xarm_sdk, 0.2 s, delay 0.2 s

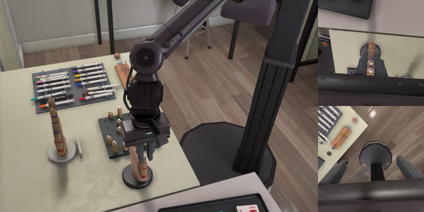R 442 37 1144, 0 0 -100, 0 -100 0, 110. L 149 715 944, 0 0 -100, 76 65 0, 13. Base. Camera -82 1253 1626, 26 -71 -66, -93 -37 3
right.set_servo_cartesian([442.0, 36.6, 1143.6, 179.9, 0.1, 0.0])
right.set_gripper_position(850)
left.set_servo_cartesian([149.3, 714.8, 944.3, -179.9, -0.1, 130.9])
left.set_gripper_position(103)
base.move(0.0, 0.0, 0.0)

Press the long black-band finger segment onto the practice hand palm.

right.set_servo_cartesian([441.9, 36.2, 1143.5, 179.9, 0.1, 0.0])
left.set_servo_cartesian([166.3, 697.1, 964.6, -179.8, -0.2, 138.8])
left.set_gripper_position(219)
base.move(0.1, 0.1, 0.0)
